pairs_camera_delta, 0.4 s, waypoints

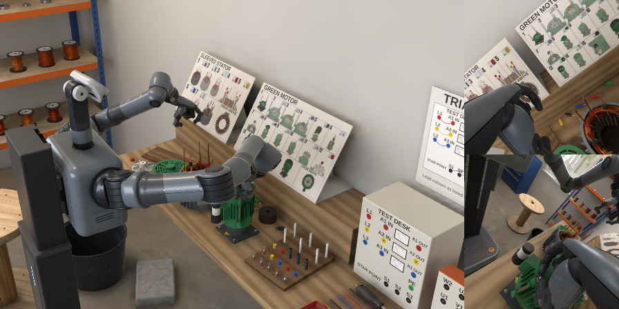R 28 154 2028, 0 88 48, -77 -30 55, 0, tips 17 35 107, 25 56 109, 6 44 71, -13 41 63. L -176 -118 2302, -1 88 48, -79 29 -54, 28, tips 17 -16 108, 27 -78 109, 6 -44 75, -13 -40 66. Base. Camera 1292, 0 -88 -48

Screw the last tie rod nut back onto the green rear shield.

R: position x=+3 y=+1 z=-2 rotation rx=-0.5 ry=+40.1 rz=+21.8 thumb thumb_x=+2 thumb_y=+9 thumb_z=-4 index index_x=-1 index_y=-9 index_z=-5 middle middle_x=+0 middle_y=+0 middle_z=-2 ring ring_x=+0 ring_y=+0 ring_z=-2 | L: position x=+0 y=+0 z=+1 grip=+1 thumb thumb_x=+0 thumb_y=+0 thumb_z=+0 index index_x=+0 index_y=+0 index_z=+0 middle middle_x=+0 middle_y=+0 middle_z=+0 ring ring_x=+0 ring_y=+0 ring_z=+0 | base forward=+0 left=+0 turn_left=+0.0
